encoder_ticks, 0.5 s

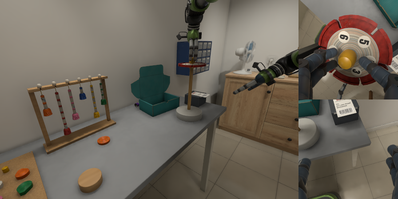R joints 73 -15 97 53 -103 13, 330 -441 168, 70 -13 -70, -19 -98 0, 126, tips 0 -75 146, 12 74 147, -12 74 147. L joints -46 57 33 4 -66 170, 552 -272 334, -16 24 -96, 55 -78 -29, 36, tips 0 27 145, 12 -26 147, -12 -26 147. Torso joints 824. Base. Camera 171 430 396, 67 -66 -35, -71 -70 -4
2879,1873,3149,2656,872,2195,126,0,-75,146,12,74,147,-12,74,147,1521,2693,2418,2088,1295,3987,36,0,27,145,12,-26,147,-12,-26,147,824,0,0,2048

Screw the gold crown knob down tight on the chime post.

2879,1873,3149,2656,872,2195,126,0,-75,146,12,74,147,-12,74,147,1521,2687,2430,2088,1289,3987,26,0,23,145,12,-21,147,-12,-21,147,824,0,0,2048
